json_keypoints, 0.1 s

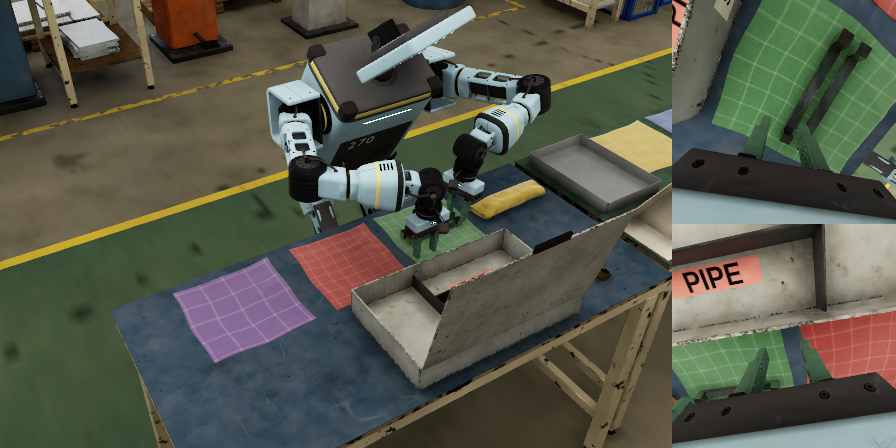R 554 -130 75, 0 0 -100, 4 -100 0, 44. L 461 54 66, 2 -12 -99, -97 -25 1, 37. Base. Camera 1682 -1077 1272, -68 41 -61, 52 86 -1
{"right": {"points": [553.8, -130.1, 194.9, 552.2, -97.7, 74.9, 554.8, -161.9, 74.8]}, "left": {"points": [459.0, 68.1, 184.9, 433.6, 46.4, 66.1, 489.0, 60.9, 65.4]}, "base": [0.0, 0.0, 0.000]}

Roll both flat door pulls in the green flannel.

{"right": {"points": [554.6, -128.4, 194.6, 553.0, -96.1, 74.7, 555.6, -160.3, 74.5]}, "left": {"points": [470.7, 73.0, 187.3, 445.1, 53.7, 67.9, 499.5, 77.2, 67.2]}, "base": [0.0, 0.2, 0.000]}
